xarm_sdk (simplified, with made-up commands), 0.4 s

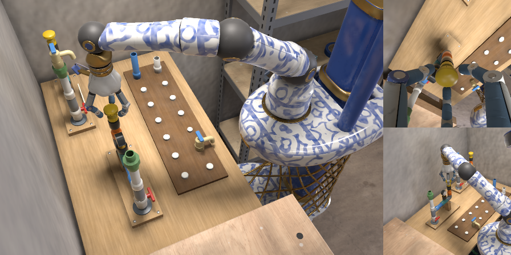R 603 -114 276, 1 0 -100, -98 -18 -1, 49, tips 0 -33 146, 28 16 146, -28 16 146. Base. Camera 681 648 1091, -25 -58 -78, -91 40 0
arm.set_servo_cartesian([602.6, -113.7, 276.4, -179.3, 0.1, -79.7])
arm.set_gripper_position(295)
arm.move_thumb(0.0, -33.5, 146.1)
arm.move_index(28.1, 16.0, 146.0)
arm.move_middle(-28.1, 15.6, 145.8)
base.move(0.0, 0.0, 0.0)

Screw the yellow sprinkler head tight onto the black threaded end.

arm.set_servo_cartesian([601.2, -113.9, 277.0, -180.0, 0.8, -63.1])
arm.set_gripper_position(305)
arm.move_thumb(0.0, -33.8, 146.1)
arm.move_index(29.1, 17.0, 147.0)
arm.move_middle(-29.9, 16.4, 146.8)
